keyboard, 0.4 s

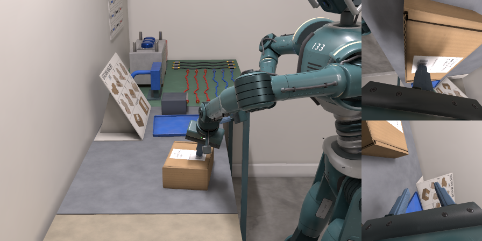R 102 586 1710, -97 25 -2, -25 -97 1, 60. L 52 640 1487, -15 83 53, -95 -26 15, 0. Base. Camera 727, -1 34 94, 100 2 0

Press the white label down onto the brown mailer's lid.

L> r11
